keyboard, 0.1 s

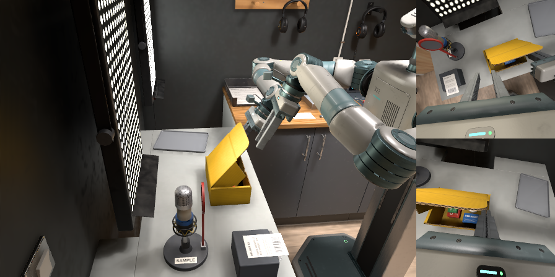R 102 618 998, -61 79 -6, -9 1 100, 2. L 172 480 797, -40 92 -1, 9 5 99, 34. Base. Camera 754, 0 51 86, 100 -1 0

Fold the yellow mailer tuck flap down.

L> a8 r1 w16 k1 e3 l3
